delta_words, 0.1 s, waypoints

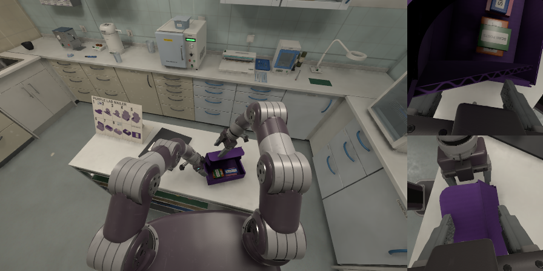R 85 711 482, -45 89 -10, -22 -1 98, 66. L 0 874 453, 38 92 8, 21 0 -98, 84. Base. Camera 959, 0 77 63, 100 0 0

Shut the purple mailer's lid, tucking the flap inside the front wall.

R right 4 down 24 near 18 tipaway 0 L down 7 near 1 tipleft 1 B500500500
